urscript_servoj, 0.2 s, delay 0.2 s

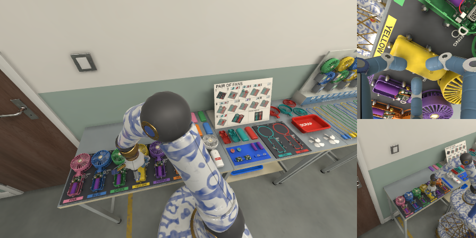R joints -39 28 4 119 -4 33 46, 357 270 46, 1 1 -100, 100 0 1, 32, tips 0 -24 132, 21 12 132, -21 12 133. Torso joints 504. Base. Camera 19 135 730, 68 -14 -72, -20 -98 0
servoj([-0.6745, 0.4804, 0.0770, 2.0720, -0.0676, 0.5787, 0.7973])
rq_move(198)
set_thumb([0.000, -0.024, 0.132])
set_index([0.021, 0.012, 0.132])
set_middle([-0.021, 0.012, 0.133])
set_torso([0.504])
set_base([0.000, 0.000, 0.0000])

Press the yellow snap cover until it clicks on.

servoj([-0.6717, 0.5047, 0.0732, 2.0639, -0.0708, 0.5617, 0.7937])
rq_move(205)
set_thumb([0.000, -0.022, 0.132])
set_index([0.019, 0.011, 0.133])
set_middle([-0.019, 0.011, 0.133])
set_base([0.000, 0.000, -0.0001])
